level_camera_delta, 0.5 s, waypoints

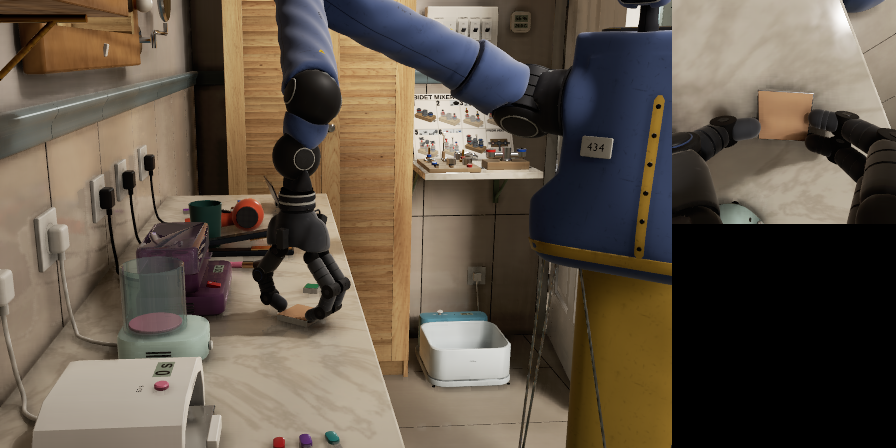R -63 425 1142, 0 100 0, 85 0 -53, 50, tips 0 -37 161, 15 35 162, -15 35 162. Base. Camera 441, 0 23 97, 100 0 0

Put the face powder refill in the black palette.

R491418616500515500485t500505498i500496498m500495498 B500500500
